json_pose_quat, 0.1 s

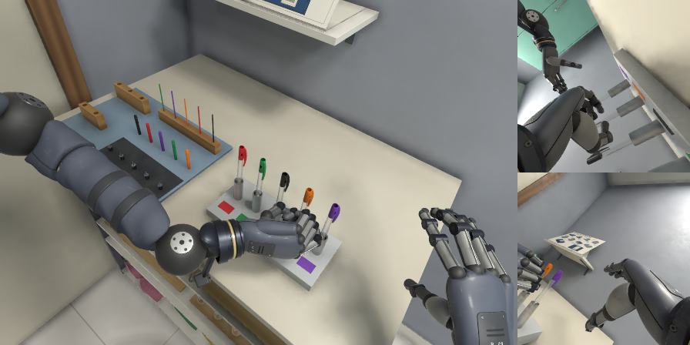R 542 -253 179, 68 60 -42, 31 28 91, 96, tips 15 -12 123, 21 106 124, 4 106 125, -13 107 122, -28 104 102. L 543 -72 108, 99 6 -10, -6 100 0, 8, tips 17 -31 106, 18 -63 107, 7 -43 74, -10 -40 66, -22 -39 60. Base. Camera 214 -182 553, 58 38 -72, 61 -79 8
{"right": {"position": [0.542, -0.253, 0.179], "rotation": [0.220, 0.343, 0.770, 0.491], "gripper": 0.096, "thumb": [0.015, -0.012, 0.123], "index": [0.021, 0.106, 0.124], "middle": [0.004, 0.106, 0.125], "ring": [-0.013, 0.107, 0.122], "little": [-0.028, 0.104, 0.102]}, "left": {"position": [0.543, -0.072, 0.108], "rotation": [0.670, -0.025, 0.741, 0.021], "gripper": 0.008, "thumb": [0.017, -0.031, 0.106], "index": [0.018, -0.063, 0.107], "middle": [0.007, -0.043, 0.074], "ring": [-0.010, -0.040, 0.066], "little": [-0.022, -0.039, 0.060]}, "base": [0.000, 0.000, 0.000]}

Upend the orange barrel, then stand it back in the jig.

{"left": {"position": [0.553, -0.070, 0.107], "thumb": [0.017, -0.030, 0.106], "middle": [0.007, -0.043, 0.075], "little": [-0.021, -0.039, 0.059]}}
